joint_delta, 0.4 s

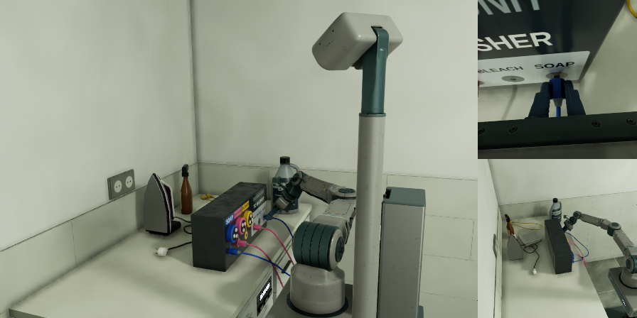R joints 98 90 89 53 122 -62 -54, 409 -652 65, 65 2 -76, 2 -100 0, 20. Torso joints 586. Base. Camera -158 1057 698, 37 -91 -20, -93 -38 -2

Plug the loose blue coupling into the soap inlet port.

R477511505480502514492480 B500500499
